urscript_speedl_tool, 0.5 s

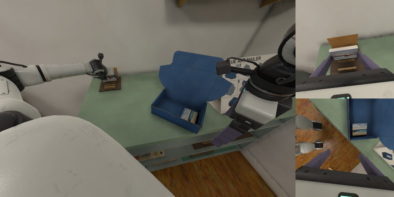R 249 285 174, 9 99 10, 68 -14 72, 120. L -300 391 668, -16 66 74, 98 1 20, 101. Base. Head 39 42. Camera 461, 0 68 74, 100 0 0

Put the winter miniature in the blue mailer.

speedl(in_tool([0.000, 0.000, 0.000, 0.00, 0.00, 0.00]), a=5) # right
rq_move(17) # right
speedl(in_tool([0.020, 0.012, -0.033, 0.00, -0.07, -0.07]), a=5) # left
rq_move(68) # left
set_base([0.000, 0.000, 0.000])
set_head([0.00, 0.00])
